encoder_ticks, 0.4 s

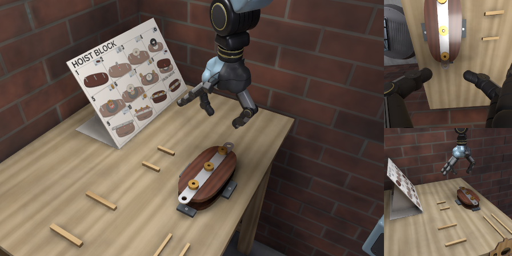R joints -38 29 -32 121 26 36 -21, 599 111 178, 1 0 -100, 99 16 1, 60, tips 0 -43 167, 30 122 160, 0 41 169, -30 125 157. Torso joints 620. Camera 160 645 688, 56 -54 -63, -68 -73 2
1614,2378,1686,3419,2339,2462,1813,60,0,-43,167,30,122,160,0,41,169,-30,125,157,620

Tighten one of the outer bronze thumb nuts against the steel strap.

1607,2372,1679,3414,2329,2475,1824,59,0,-42,166,30,125,156,0,40,169,-30,124,157,620
